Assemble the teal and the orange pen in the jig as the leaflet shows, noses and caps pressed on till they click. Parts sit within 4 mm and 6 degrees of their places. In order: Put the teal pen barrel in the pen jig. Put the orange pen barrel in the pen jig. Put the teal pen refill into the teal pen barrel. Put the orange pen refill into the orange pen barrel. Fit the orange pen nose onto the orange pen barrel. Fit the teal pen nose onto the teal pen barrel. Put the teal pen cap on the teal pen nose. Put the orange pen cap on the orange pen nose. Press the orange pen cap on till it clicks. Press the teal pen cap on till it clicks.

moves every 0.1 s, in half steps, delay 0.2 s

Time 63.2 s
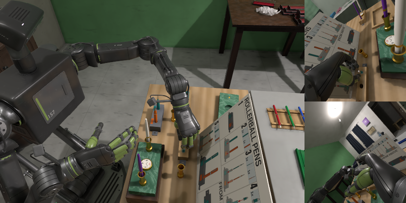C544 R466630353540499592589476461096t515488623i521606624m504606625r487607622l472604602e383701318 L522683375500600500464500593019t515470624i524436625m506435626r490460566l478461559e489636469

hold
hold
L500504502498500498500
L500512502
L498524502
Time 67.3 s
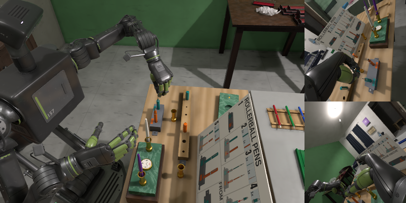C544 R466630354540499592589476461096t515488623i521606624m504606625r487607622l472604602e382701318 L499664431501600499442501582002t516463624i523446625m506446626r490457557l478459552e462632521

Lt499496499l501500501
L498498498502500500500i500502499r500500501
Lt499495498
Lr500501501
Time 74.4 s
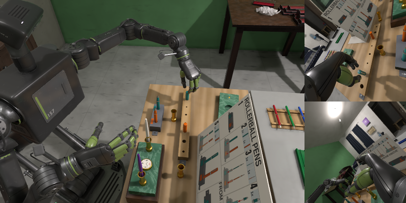C544 R466630354540499592589476461096t515488623i521606624m504606625r487607622l472604602e382701318 L534678450501600500442500581025t515474624i523433626m506433626r490460566l479461559e464637519

L496526498
L498524500t500495500i500506500m500506500e498500504
L498514500t500495500i500506500m500506500e498498502
Lt500496500i500506500m500506500e498496504
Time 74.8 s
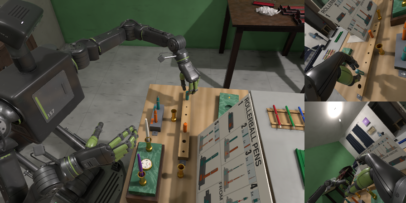C544 R466630354540499592589476461096t515488623i521606624m504606625r487607622l472604602e382701318 L533683449499600500441500581017t515470624i523437626m506437626r490460566l479461559e464637519

Lt500495500i500506500m500506500
Lt500498499i500502499m500501499
Lt500493498i499503499m500502498
Lt501489496i499504498m500504497r500500497l500499498
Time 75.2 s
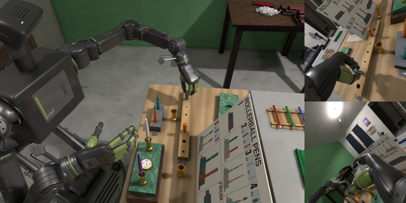C544 R466630354540499592589476461096t515488623i521606624m504606625r487607622l472604602e382701318 L533684449500600500441500581009t515467625i524443626m506443626r490460566l479461559e464637519

L498498498t501488496i499505498m500506497l501500497
Lr500500497l501499497
L498496498t501489497i499506498r500500497l501499498
L498488500r500500497l500500498
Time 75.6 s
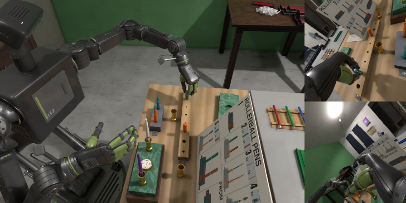C544 R466630354540499592589476461096t515488623i521606624m504606625r487607622l472604602e382701318 L533684449500600500441500581007t515465624i524443625m506442625r490460563l479461557e464637519

L498478500r500500497l500500498
L498468498
L494458498r500499497l500499498
L482446493500502498500
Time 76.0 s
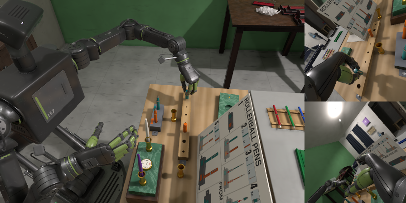C544 R466630354540499592589476461096t515488623i521606624m504606625r487607622l472604602e382701318 L533682449500600500441500581007t516465624i524443625m506442625r490460560l479461554e464636519

L467436486500504498500
L446430476500504500500r499499498l500499499
L426432469500504500500
L414444464500504500500
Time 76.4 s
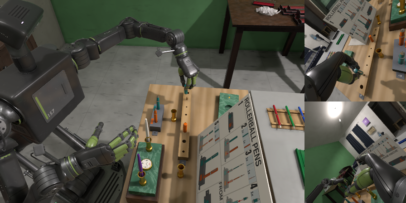C544 R466630354540499592589476461096t515488623i521606624m504606625r487607622l472604602e382701318 L529670447500600500442500582007t516465624i524443625m506442625r491459557l479460552e463634520

L409456461500506502500
L409472459
L413486462500504500500
L434498471500504500500
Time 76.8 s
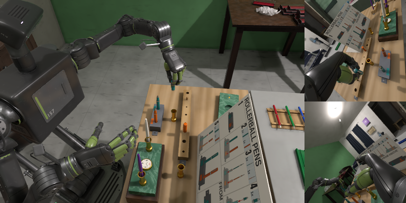C544 R466630354540499592589476461096t515488623i521606624m504606625r487607622l472604602e382701318 L510659439500600499445501584007t516465624i524443625m506442625r490458556l478459552e461632522

L459504483
L481504491
hold
hold
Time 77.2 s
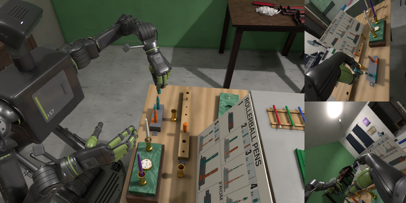C544 R466630353540499592589476461096t515488623i521606624m504606625r487607622l472604602e382701318 L498659434500600500447500585007t516465624i524443625m506442625r490458556l478459552e460632522

hold
L498498498500504500500
L496500496500508500500
L496500496500508500500
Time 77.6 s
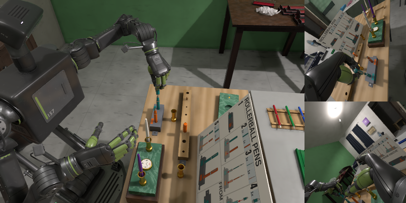C544 R466630354540499592589476461096t515488623i521606624m504606625r487607622l472604602e382701318 L498659433500600500447500585007t516465624i524443625m506442625r490458556l478459552e460632522

L496502498
L498504500
L498508500
L498508500
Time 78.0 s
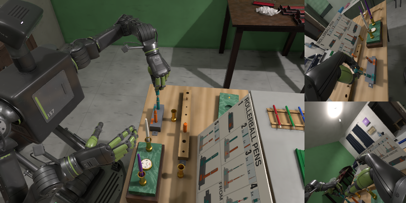C544 R466630353540499592589476461096t515488623i521606624m504606625r487607622l472604602e382701318 L498660433500600499451500587007t516465624i524443625m506442625r490458556l478459552e461633522

L498510500
L498510498
L498508498
L498508500
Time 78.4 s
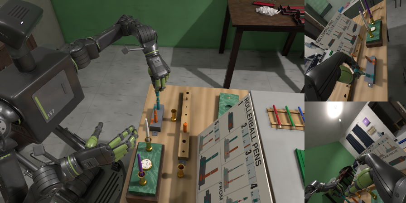C544 R466630354540499592589476461096t515488623i521606624m504606625r487607622l472604602e382701318 L498662433500600500451500587007t516465624i524443625m506442625r490458556l478459552e460633522

L498510500
L498510498
L498510498
L498510500t499489497m500506498r500499499l500499499
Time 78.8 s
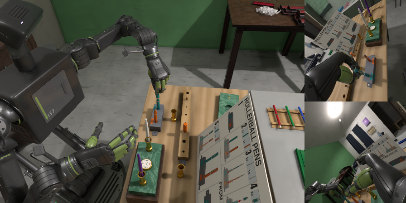C544 R466630354540499592589476461096t515488623i521606624m504606625r487607622l472604602e382701318 L498665433500600500451500587007t516465624i524443625m506442625r490458556l478459552e460634523

L498508500
L498508500t500494498i499504499m500504499r500499500
Lt500499500i500501500m500501500r500501500l500501501
L498502500t501502500i500498500m500498500
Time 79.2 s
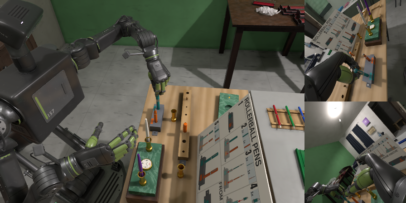C544 R466630354540499592589476461096t515488623i521606624m504606625r487607622l472604602e382701318 L498667433500600500451500587007t515465624i524443625m507442626r490457556l478458551e459634523

Lt500503500i500496500m500496500r500501500
Lm500497499
hold
Li500498500r500501504l501501502
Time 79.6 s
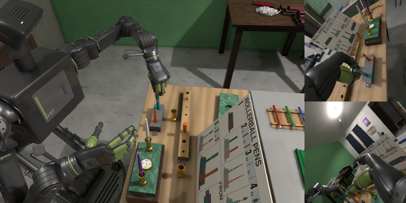C544 R466630354540499592589476461096t515488623i521606624m504606625r487607622l472604602e382701318 L498668433500600500451500587013t516468625i524440626m507439626r490459556l478459552e459634523

L498494498t500505500i500494500m500495500l501502503
L498488498r500501507l501501506
L500478498t499504500l501501504
L500472500r500501503l501500504
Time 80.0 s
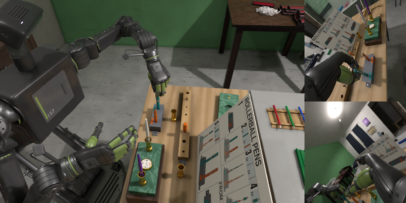C544 R466630354540499592589476461096t515488623i521606624m504606625r487607622l472604602e382701318 L498667433500600500451500587019t516471624i524436626m507436625r490460560l478460554e459634523

L502466494r500500502l500500502e507484492
L511462481r500500502l500500502e521482482
L527464464500496500500
L544476441500494500500
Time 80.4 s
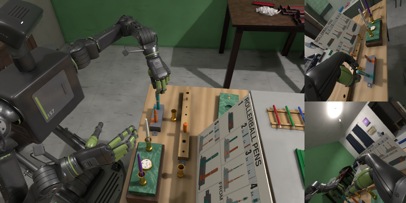C544 R466630354540499592589476461096t515488623i521606624m504606625r487607622l472604602e382700318 L499661432500600499451501587024t515473624i524433626m507434625r490460564l479461559e462631521

L558494426500494498500
L560516424502494500500
L558536426500494500500
L553550432500494498500
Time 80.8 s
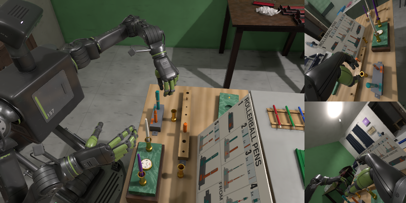C544 R466630353540499592589476461096t515488623i521606624m504606625r487607622l472604602e382700318 L509658419500600499447500585025t515473624i524433626m507434625r490460565l479461560e474630507

L549558437500492498500e532512444
L542562445
L533556456498494498500
L522542472
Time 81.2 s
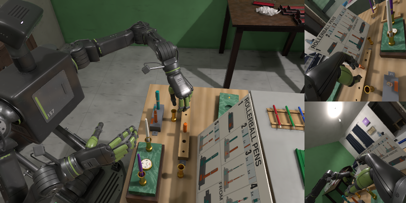C544 R466630353540499592589476461096t515488623i521606624m504606625r487607622l472604602e382701318 L521669405499600500443499582025t515473624i524433626m507434625r490460565l479461560e482632494

L511526485
hold
hold
hold
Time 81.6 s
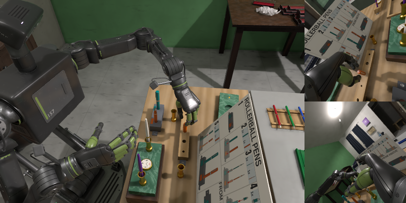C544 R466630353540499592589476461096t515488623i521606624m504606625r487607622l472604602e382701318 L526678400500600500442500581025t515473624i524433626m507434625r490460565l479461560e484635490

hold
L500510500
L498522500t500494500i499506500m500505500
L498528500
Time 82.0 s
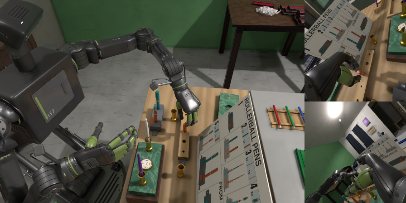C544 R466630353540499592589476461096t515488623i521606624m504606625r487607622l472604602e382700318 L526678400500600500442500581025t515473624i524433626m507434625r490460565l479461560e484636490

L498526500i500507500m500505500
L498516500t500495500i500507500m500505500
Lt500496500i500506500m500505500
Lt500495500i500507499m500505500
